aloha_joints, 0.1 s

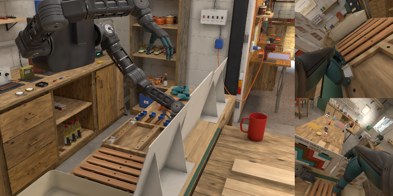R joints 121 17 -100 84 -95 77 -112, 592 9 590, 0 0 -100, 100 0 0, 96, tips 15 -12 123, 21 106 124, 4 106 125, -13 107 122. L joints 36 8 -23 47 63 -67 -80, 597 100 77, 2 -10 -99, -19 98 -10, 51, tips 16 -14 124, 24 -79 126, 6 -79 125, -10 -44 55. Torso joints 603. Base. Camera 1283 -1053 866, -54 76 -35, 81 58 2
[0.626, 0.139, -0.406, 0.828, 1.098, -1.173, -1.400, 0.53, 0.016, -0.014, 0.124, 0.024, -0.079, 0.126, 0.006, -0.079, 0.125, -0.010, -0.044, 0.055, 2.110, 0.294, -1.752, 1.471, -1.653, 1.350, -1.946, 1.00, 0.015, -0.012, 0.123, 0.021, 0.106, 0.124, 0.004, 0.106, 0.125, -0.013, 0.107, 0.122, 0.603, 0.000, 0.000, 0.000]

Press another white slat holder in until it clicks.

[0.630, 0.131, -0.415, 0.859, 1.084, -1.182, -1.360, 0.52, 0.016, -0.015, 0.124, 0.024, -0.080, 0.126, 0.006, -0.079, 0.125, -0.010, -0.042, 0.061, 2.110, 0.294, -1.752, 1.471, -1.653, 1.350, -1.946, 1.00, 0.015, -0.012, 0.123, 0.021, 0.106, 0.124, 0.004, 0.106, 0.125, -0.013, 0.107, 0.122, 0.603, 0.000, 0.000, 0.000]
